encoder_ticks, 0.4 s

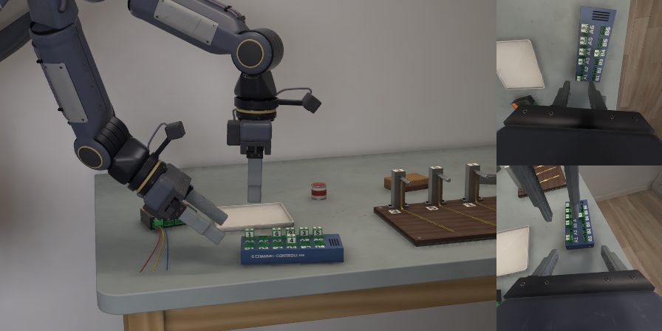R joints -43 68 -6 100 -111 46 145, 536 57 55, 77 -9 -63, -11 -99 0, 84. L joints -15 62 -2 60 -19 68 18, 599 74 104, -5 2 -100, -10 -99 -1, 35. Torso joints 533. Camera 485 -1128 436, 8 97 -23, 100 -9 -3
1564,2824,1976,3184,781,2567,3698,84,1875,2753,2025,2725,1829,2818,2249,35,533

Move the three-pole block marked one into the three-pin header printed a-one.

1535,2777,1992,3233,819,2589,3686,84,1864,2746,2028,2652,1837,2900,2234,60,533
